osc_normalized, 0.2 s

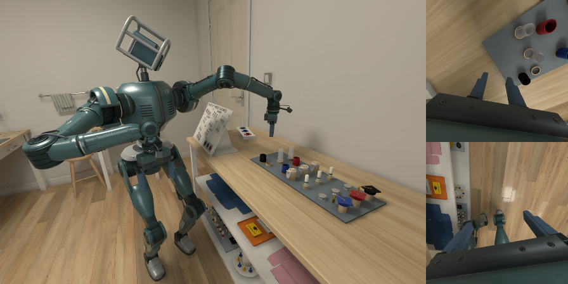R 379 -173 108, 0 0 -100, 0 -100 0, 110. L 449 505 138, -1 0 -100, 44 -90 0, 40. Base. Camera 986 -440 484, -69 63 -34, 69 73 -5

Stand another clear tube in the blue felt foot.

[0.000, 0.000, 0.000, 0.000, 0.000, 0.000, -1.00, 0.274, -0.179, -0.015, 0.000, 0.000, 0.000, 0.28, 0.000, 0.000, 0.000]
